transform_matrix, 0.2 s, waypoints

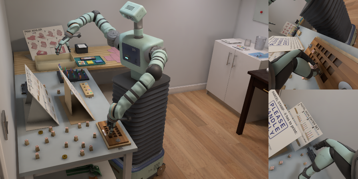R 403 -397 303, 0 0 -100, 100 0 0, 81, tips 13 -10 103, 18 89 104, 3 90 105. L 512 311 51, 12 2 -99, 35 93 6, 3, tips 13 -28 105, 13 -51 105, 6 -37 56. Base. Camera 1321 1347 970, -62 -65 -44, -74 67 5
right matrix: 0.000 1.000 -0.002 0.403 1.000 0.000 0.001 -0.397 0.001 -0.002 -1.000 0.303; gripper: 0.081; thumb: 0.013 -0.010 0.103; index: 0.018 0.089 0.104; middle: 0.003 0.090 0.105
left matrix: -0.928 0.353 0.120 0.512 0.357 0.934 0.019 0.311 -0.105 0.060 -0.993 0.051; gripper: 0.003; thumb: 0.013 -0.028 0.105; index: 0.013 -0.051 0.105; middle: 0.006 -0.037 0.056
base: 0.000 0.000 0.000

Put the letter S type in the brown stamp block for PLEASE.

left matrix: -0.935 0.355 0.028 0.517 0.354 0.935 -0.025 0.312 -0.035 -0.013 -0.999 0.047; gripper: 0.001; thumb: 0.014 -0.033 0.103; index: 0.014 -0.046 0.104; middle: 0.005 -0.037 0.056
base: 0.000 0.000 0.001
